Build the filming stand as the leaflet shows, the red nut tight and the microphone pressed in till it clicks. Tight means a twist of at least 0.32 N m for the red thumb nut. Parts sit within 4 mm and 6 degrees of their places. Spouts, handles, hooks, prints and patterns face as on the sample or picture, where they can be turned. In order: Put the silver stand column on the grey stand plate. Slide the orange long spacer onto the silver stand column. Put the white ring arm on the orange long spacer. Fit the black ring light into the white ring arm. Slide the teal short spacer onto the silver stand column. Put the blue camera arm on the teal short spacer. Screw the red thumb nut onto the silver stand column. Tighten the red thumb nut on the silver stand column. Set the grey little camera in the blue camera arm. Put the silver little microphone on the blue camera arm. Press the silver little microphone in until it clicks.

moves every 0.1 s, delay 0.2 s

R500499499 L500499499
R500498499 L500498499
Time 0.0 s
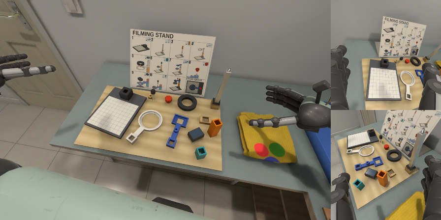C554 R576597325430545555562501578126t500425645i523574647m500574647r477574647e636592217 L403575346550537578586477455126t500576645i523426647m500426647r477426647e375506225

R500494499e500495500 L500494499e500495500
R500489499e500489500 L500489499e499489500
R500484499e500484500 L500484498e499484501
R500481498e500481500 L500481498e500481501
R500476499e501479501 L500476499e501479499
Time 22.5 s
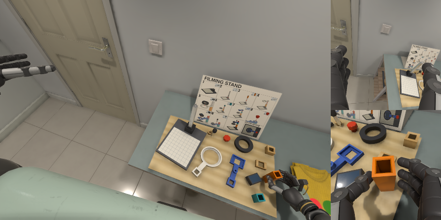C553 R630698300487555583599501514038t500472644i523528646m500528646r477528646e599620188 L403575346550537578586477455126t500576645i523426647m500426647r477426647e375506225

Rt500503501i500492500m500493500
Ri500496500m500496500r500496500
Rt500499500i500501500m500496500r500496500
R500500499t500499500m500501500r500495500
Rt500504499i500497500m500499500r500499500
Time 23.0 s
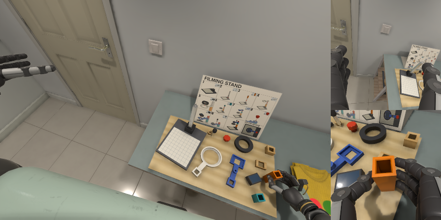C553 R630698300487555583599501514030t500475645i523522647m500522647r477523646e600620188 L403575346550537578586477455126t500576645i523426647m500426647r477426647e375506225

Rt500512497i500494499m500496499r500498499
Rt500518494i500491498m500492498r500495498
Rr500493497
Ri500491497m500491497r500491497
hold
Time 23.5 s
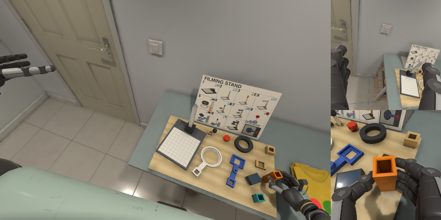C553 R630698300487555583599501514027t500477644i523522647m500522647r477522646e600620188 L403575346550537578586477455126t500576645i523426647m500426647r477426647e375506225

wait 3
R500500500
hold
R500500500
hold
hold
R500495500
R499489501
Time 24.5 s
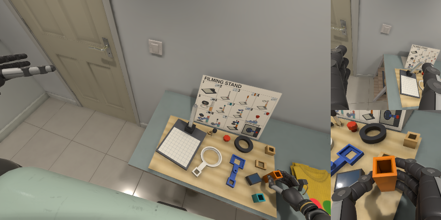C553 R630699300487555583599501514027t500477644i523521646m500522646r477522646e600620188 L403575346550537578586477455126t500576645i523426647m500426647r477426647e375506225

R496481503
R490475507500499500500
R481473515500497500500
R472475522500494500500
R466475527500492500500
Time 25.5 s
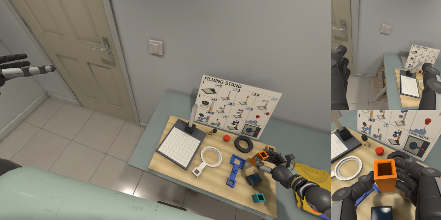C554 R605674319471555578594500534027t500477644i523521646m500522646r477522646e602621192 L403575346550537578586477455126t500576645i523426647m500426647r477426647e375506225

R464472528500489500500
R464473528500489500500
R465473529500489501500
R465472529501489501500
R464472528501489500500
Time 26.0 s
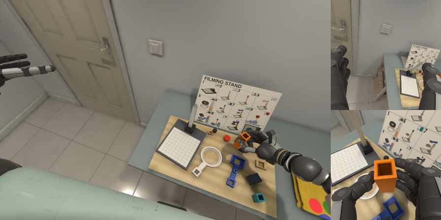C554 R585659335456555571585500553027t500477644i523521646m500522646r477522646e608622210 L403575346550537578586477455126t500576645i523426647m500426647r477426647e375506224

R464473528500489500500
R464472528500489500500
R464472528500489500500
R465473528500489501500
R465472528500489501500
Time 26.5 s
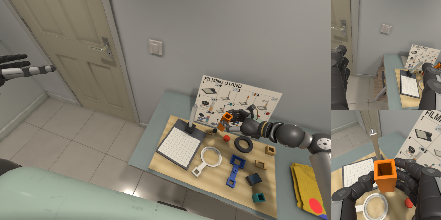C554 R564644350442555560572499570027t500477644i523521646m500522646r477522646e609621235 L403575346550537578586477455126t500576645i523426647m500426647r477426647e375506224

R463471528500489500500e498482552
R465473527500490500500e500477549
R468474525501492500500e494480544
R473480521501495500500e493484534
R479488515e497486523
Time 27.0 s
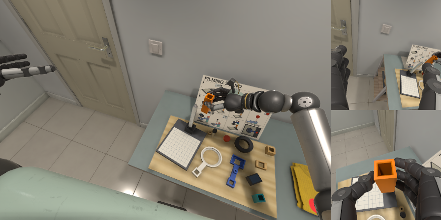C554 R544630365432555548557499582027t500477644i523521646m500522646r477522646e607612262 L403575346550537578586477455126t500576645i523426647m500426647r477426647e375506224

R487498509e497493512
R495506504500500501500
R499509500
R501506499
hold
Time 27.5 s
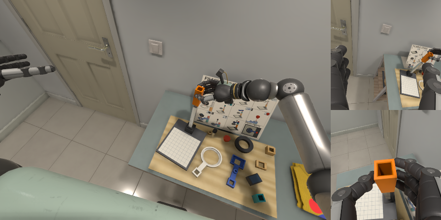C554 R537630371430555546555500583027t500477644i523521646m500522646r477522646e605609268 L403575346550537578586477455126t500576645i523426647m500426647r477426647e375506224

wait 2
R500499498
hold
R501498497
hold
R501499498
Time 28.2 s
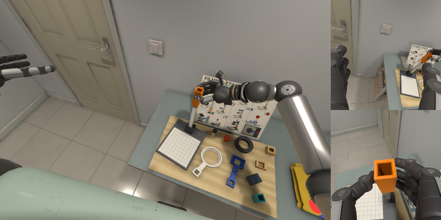C554 R537630371430555546555500583027t500477644i523521646m500522646r477522646e605610268 L403575346550537578586477455126t500576645i523426647m500426647r477426647e375506224

hold
hold
R500500497
R500501495501501500500
R501504496
R501508497
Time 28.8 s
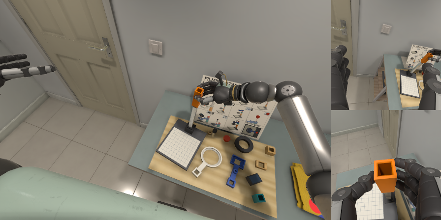C554 R537630370431555547556499583027t500477644i523521646m500522646r477522646e605610266 L403575346550537578586477455126t500576645i523426647m500426647r477426647e375506224

R501510498
R501510499
R501513499
R500518498
R500523498
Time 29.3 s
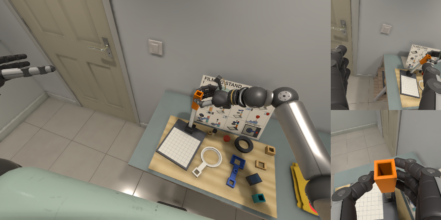C554 R537636369431555547556499583027t500477644i523521646m500522646r477522646e604612265 L403575346550537578586477455126t500576645i523426647m500426647r477426647e375506224

R501525498
R501527498
R501528499
R501528499500500499500
R501527498
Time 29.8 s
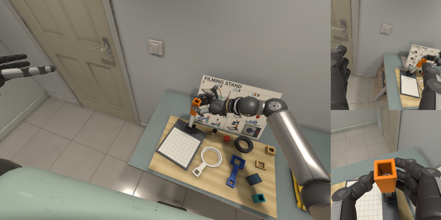C554 R537651369431554547556499583027t500477644i523521646m500522646r477522646e602616262 L403575346550537578586477455126t500576645i523426647m500426647r477426647e375506224

R501526498
R501527498
R501527498
R501527498
R501526498
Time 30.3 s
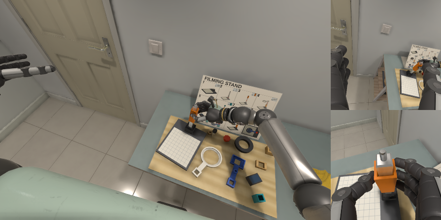C554 R537667369431555547556499583027t500477644i523521646m500522646r477522646e598618262 L403575346550537578586477455126t500576645i523426647m500426647r477426647e375506224

R501524499
R501519498
R501513498
R501509498
R501505499
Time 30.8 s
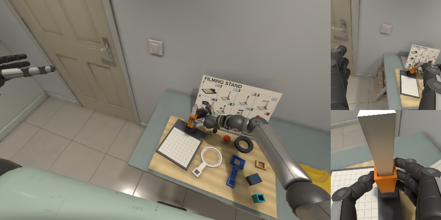C554 R537679369431555547556499583027t500477644i523521646m500522646r477522646e595619263 L403575346550537578586477455126t500576645i523426647m500426647r477426647e375506224

R501502499
hold
hold
R501502498t500511497i500493498m500493498r500493498
Rt500504499i500497499m500498499r500498499
Rt500499500i500501500m500501500r500501500
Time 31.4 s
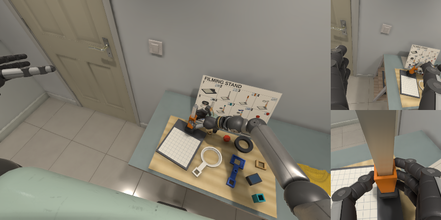C554 R537680370431554547556498583027t500477645i523522646m500522646r477522646e594619264 L403575346550537578586477455126t500576645i523426647m500426647r477426647e375506224

hold
Rt500499500i500501500m500501500r500501500
Ri500501500m500501500r500501500
Rt500497500i500503500m500503500r500503500
Rt500493500i500506500m500506500r500506500
Ri500506500
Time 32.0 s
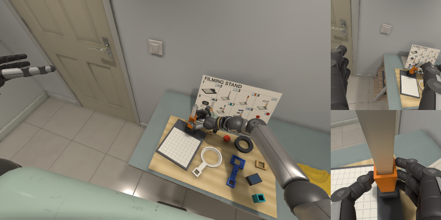C554 R537680369431555547556499583032t500475645i523524647m500524646r477524646e594619263 L403575346550537578586477455126t500576645i523426647m500426647r477426647e375506224

hold
Rt500498500
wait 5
R501499498
R504498496
R509497493
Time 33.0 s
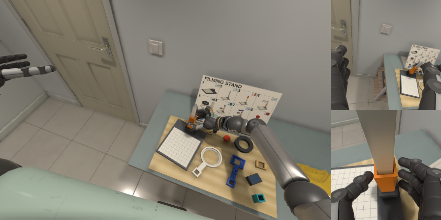C554 R537680369431555547556499583043t500469645i523530647m500529646r477530646e594619263 L403575346550537578586477455126t500576645i523426647m500426647r477426647e375506224

R515495488
R519493483500499500500t500501500i500498500m500499500r500499500
R519496478498494497500i500499500m500500501r500500501
R514500475496489494500t500505499i500497500m500498500r500498500
R508503476495483491500t500501500i500499500m500499500r500499500
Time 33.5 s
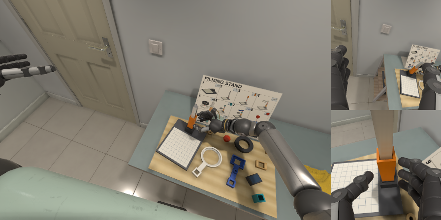C554 R545679362431557544553499585042t500469645i523529647m500529647r477529646e601619258 L403575346550537578586477455126t500576645i523426647m500426647r477426647e375506224

R501506476494479488500t500501500
R499506476495478486500t500507499i500496499m500495499r500496499
R499507475496478486500t500501500i500499500m500499500r500499500
R499507474497478485500t500503500i500498500m500498500r500499500
R499507474498478485500t500498501i500500501m500500501e498485521
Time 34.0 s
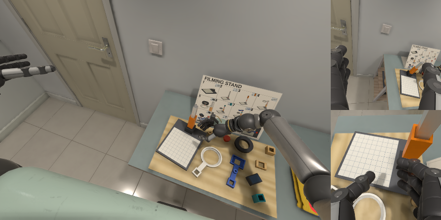C554 R547683348435575513518498598035t500474644i523526646m500526646r477527646e604610268 L403575346550537578586477455126t500576645i523426647m500426647r477426647e375506224

R499507475499477485500e500483519
R499507475501477485500e502482517
R498508474502477485500e502483514
R498508474503478485500e502484513
R498508473505478486500e504484511
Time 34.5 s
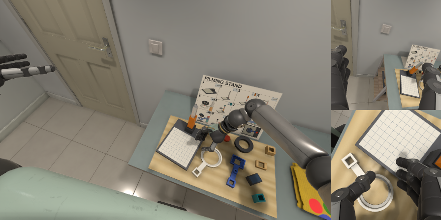C554 R547688334460591491475499597036t500472645i523526647m500526647r477527646e605602276 L403575346550537578586477455126t500576645i523426647m500426647r477426647e375506224

R498508473506478487500e502489507
R499508473507479487500e500497503
R498508473507480488500
R499511475505484491500
R499514479504490495500
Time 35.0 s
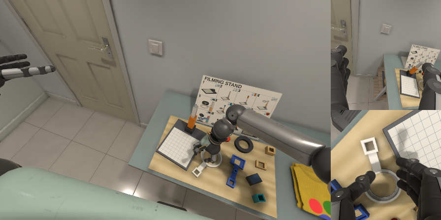C554 R546693320488599492438499579036t500472645i523526647m500526647r477527646e606598279 L403575346550537578586477455126t500576645i523426647m500426647r477426647e375506224

R499514487502496498500
R500511494
R500506498
hold
hold
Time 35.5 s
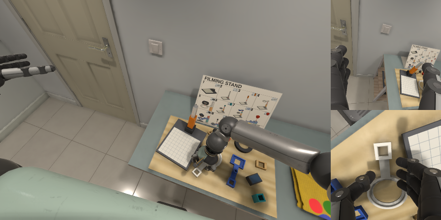C554 R546699314494600494431500573036t500472645i523526647m500526647r477527646e606601277 L403575346550537578586477455126t500576645i523426647m500426647r477426647e375506224

hold
R501503498
R501507498
R502513498500499500500
R502518498
R501519498
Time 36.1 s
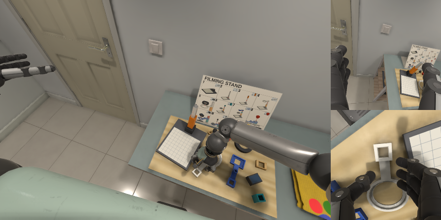C554 R546702314493600494431500573036t500472645i523526647m500526647r477527646e605602276 L403575346550537578586477455126t500576645i523426647m500426647r477426647e375506224

R500516498t500502500i500498500m500498500r500499501
R500512498i500498499m500498499r500501500
R500508499t500506499i500496499m500496499r500498500
Rt500501500i500499500m500499500
Rt500502499i500499500m500499500r500499500
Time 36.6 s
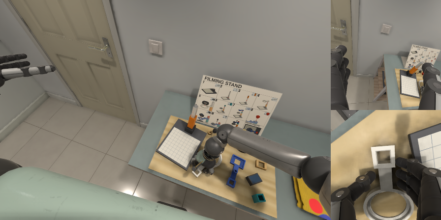C554 R546710313494600494431500572033t500473645i523524647m500525647r477527647e602605276 L403575346550537578586477455126t500576645i523426647m500426647r477426647e376506224

Rt500501500i500499500m500499500
R502501498t500505500i500495500m500495500r500496500
Rt500508500i500492500m500492500r500492500
R501501498t500504500i500499500m500495500r500489500
Rt500498500m500495500r500489500
Ri500501499m500499500r500496500
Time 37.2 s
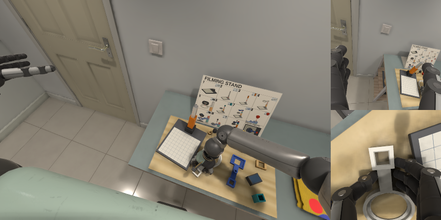C554 R546711314494600495431499572022t500478645i523521647m500518647r477522646e602605275 L403575346550537578586477455126t500576645i523426647m500426647r477426647e376506224

Rt500506498i500495499m500498499r500501500
Rt500516495i500491498m500494498r500498499
Rt500522492i500488497m500491497r500494498
Rt500522491i500488496m500489496r500491497
Ri500487496
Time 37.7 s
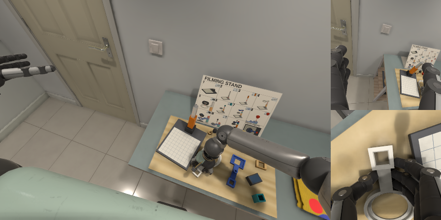C554 R546711314494600495431499572019t500479645i523521647m500517646r477518646e602605275 L403575346550537578586477455126t500576645i523426647m500426647r477426647e376506224

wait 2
R501495498
R501488499
R500477502500497500500
R499469503500493500500
R498467505500485501500e504481513
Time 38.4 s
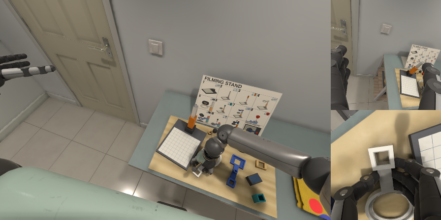C554 R546707313494600494430500572018t500480644i523521647m500517646r477518646e604603276 L403575346550537578586477455126t500576645i523426647m500426647r477426647e375506224

R498468507500477501500e501478518
R498471507500473500500e498473522
R497473506500471500500e496468525
R498474506501471500500e496467523
R498475506501471500500e495468521
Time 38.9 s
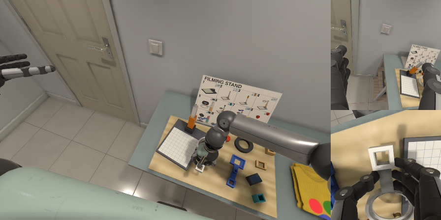C554 R545691317496600492409499541018t500480644i523521647m500517646r477518646e605590285 L403575346550537578586477455126t500576645i523426647m500426647r477426647e375506224

R498475505500472500500e493469519
R498474505500471500500e493470517
R498474506500471500500e492468516
R498476505500472500500e493470513
R498475506500472500500e493475510
